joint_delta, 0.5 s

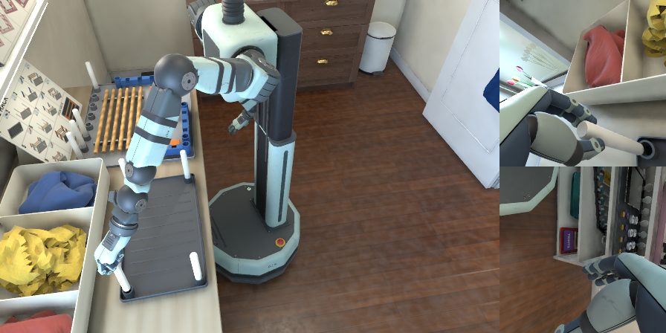R joints -10 3 4 29 36 63 6, -97 -347 558, -15 -52 -84, 96 12 -25, 81, tips 13 -10 103, 18 89 104, 3 90 105, -11 90 102. L joints 126 17 -19 88 -2 3 8, 579 449 1002, 4 1 -100, -87 -50 -3, 14, tips 13 -24 105, 20 -50 106, 6 -50 104, -9 -36 47. Torso joints 824. Base. Camera 451 1001 1854, -28 -62 -74, -91 41 0

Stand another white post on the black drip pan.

L479509509482493493503487t501492498i499505498m500503500r500500500 B500500500
